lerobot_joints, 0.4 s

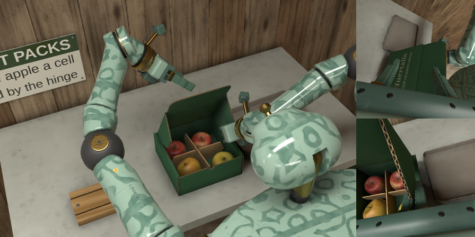R joints 133 23 -123 123 -151 82 89, 560 -88 125, 72 0 -69, 1 -100 1, 2. L joints 120 17 -85 49 -74 105 -77, 616 28 309, -17 -72 -67, -97 -1 26, 68. Torso joints 205. Base. Camera -267 382 1070, 68 -26 -69, -39 -92 -4
{"right_j1.pos": 133.2, "right_j2.pos": 22.6, "right_j3.pos": -122.6, "right_j4.pos": 123.2, "right_j5.pos": -150.6, "right_j6.pos": 81.6, "right_j7.pos": 88.7, "right_grip.pos": 2, "left_j1.pos": 119.8, "left_j2.pos": 17.1, "left_j3.pos": -85.1, "left_j4.pos": 49.2, "left_j5.pos": -73.9, "left_j6.pos": 105.2, "left_j7.pos": -77.4, "left_grip.pos": 62, "t1.pos": 205.1, "forward.pos": 0.0, "left.pos": 0.0, "turn_left.pos": 0.0}

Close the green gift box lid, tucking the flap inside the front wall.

{"right_j1.pos": 133.1, "right_j2.pos": 22.6, "right_j3.pos": -122.5, "right_j4.pos": 122.9, "right_j5.pos": -150.0, "right_j6.pos": 81.4, "right_j7.pos": 88.3, "right_grip.pos": 0, "left_j1.pos": 117.4, "left_j2.pos": 22.8, "left_j3.pos": -83.2, "left_j4.pos": 62.1, "left_j5.pos": -73.2, "left_j6.pos": 98.1, "left_j7.pos": -69.4, "left_grip.pos": 62, "t1.pos": 205.0, "forward.pos": 0.1, "left.pos": -0.1, "turn_left.pos": 0.0}
